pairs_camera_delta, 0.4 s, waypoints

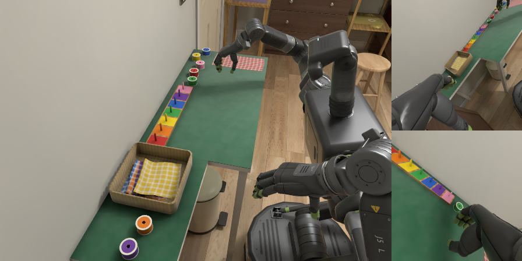R 140 -281 1312, 0 75 66, -97 -16 18, 40, tips 15 19 125, 21 75 125, 4 74 125, -12 75 122, -28 76 109. L 198 148 604, 1 74 67, 81 39 -45, 96, tips 15 12 123, 21 -106 124, 4 -106 125, -13 -107 122, -28 -104 102. Base. Camera 1598, -1 -75 -67

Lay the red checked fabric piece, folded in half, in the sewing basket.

R: position x=+50 y=-79 z=+119 rotation rx=+0.0 ry=+0.7 rz=+0.1 grip=-1 thumb thumb_x=+1 thumb_y=+0 thumb_z=+0 index index_x=+0 index_y=+0 index_z=+0 middle middle_x=+0 middle_y=+0 middle_z=+0 ring ring_x=+0 ring_y=+0 ring_z=+0 little little_x=+0 little_y=+0 little_z=+0 | L: position x=+0 y=+0 z=+0 rotation rx=+0.0 ry=+0.0 rz=+0.0 | base forward=+0 left=+0 turn_left=+0.0
